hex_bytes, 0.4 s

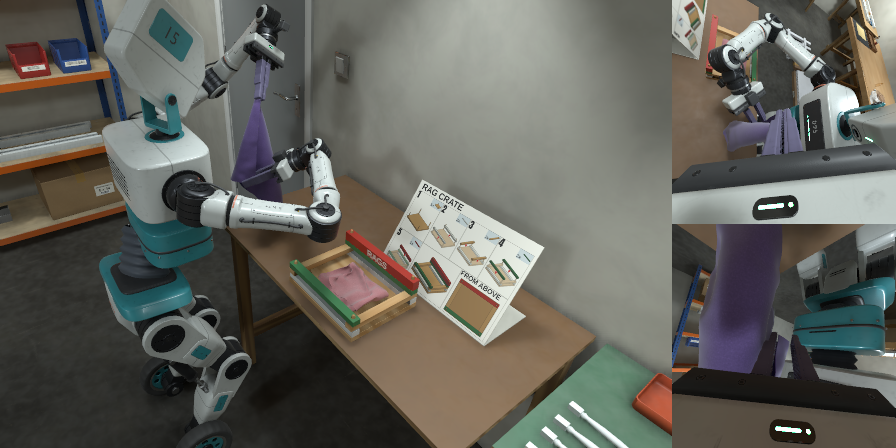R -247 723 1310, -85 50 15, -17 0 -99, 26. L -205 462 1354, -4 71 -71, -59 -59 -55, 2. Base. Camera 941, 2 56 83, 100 -4 0

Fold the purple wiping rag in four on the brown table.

800800800800800800FFF800800800800800800F8C800800800
